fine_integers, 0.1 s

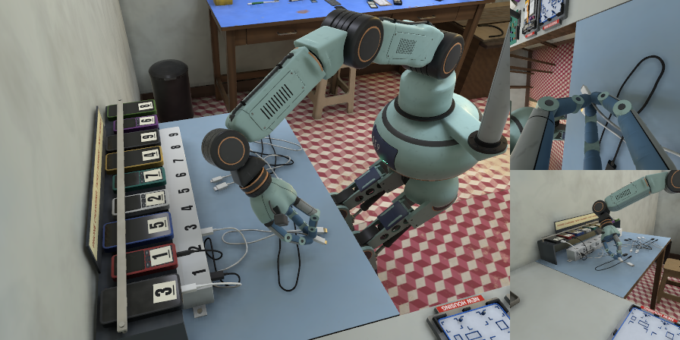R 437 374 52, -57 33 -75, 67 -35 -66, 4, tips 0 -14 142, 7 -4 147, -7 -4 147. Base. Camera 659 833 672, -18 -73 -66, -97 24 0
43711,37438,5237,-21273,-12707,4492,411,0,-1422,14198,678,-401,14718,-676,-441,14706,0,0,0

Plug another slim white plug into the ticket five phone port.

45474,37019,8421,-22455,-9957,2750,2147,0,-832,13963,-1999,-1183,12948,2053,-1212,12852,6,8,-1
